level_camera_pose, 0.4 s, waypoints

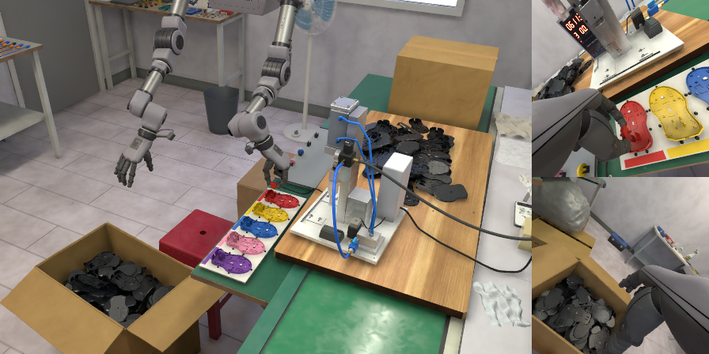R -427 912 1436, -9 99 5, -52 0 -85, 96, tips 15 -12 123, 26 105 124, 5 106 125, -16 106 122, -40 102 103. L 48 890 1370, -13 99 7, -97 -14 20, 9, tips 14 -30 124, 22 -64 125, 5 -44 63, -12 -42 56, -28 -40 51. Base. Camera 963, 1 53 85, 100 -2 0
R393728609491599505448500415096t500500500i500500500m500500500r500500500l500500500 L512722593487599507403486520009t500500500i500500500m500500500r500500500l500500500 B500500500

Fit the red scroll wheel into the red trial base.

L512730593487599506403486520000t502490498i499510497
